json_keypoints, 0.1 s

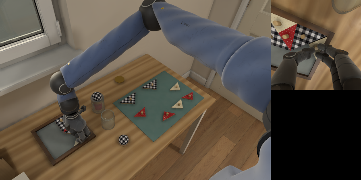R 712 -244 798, -1 0 -100, -100 1 1, 3, tips 0 -14 176, 15 14 178, -15 9 177. Camera 266 100 1691, 29 -63 -72, -88 -47 6
{"arm": {"points": [712.7, -244.1, 918.4, 723.1, -243.9, 798.3, 700.3, -243.7, 798.5], "thumb": [0.0, -13.8, 175.9], "index": [15.2, 14.1, 177.8], "middle": [-15.2, 8.9, 176.6]}}

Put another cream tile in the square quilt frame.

{"arm": {"points": [712.3, -244.8, 915.8, 722.6, -244.6, 795.7, 700.0, -244.4, 795.9], "thumb": [0.0, -14.2, 175.8], "index": [15.2, 14.7, 177.8], "middle": [-15.2, 9.9, 176.6]}}
